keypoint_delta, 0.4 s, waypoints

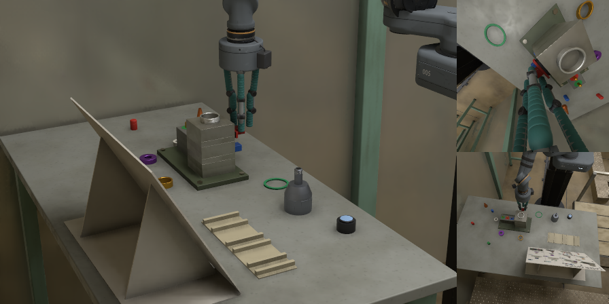R 19 606 1676, -1 100 2, -89 0 -47, 26. Camera 719, -1 38 93, 100 2 0

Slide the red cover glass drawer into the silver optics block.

R489501496479500486525500511
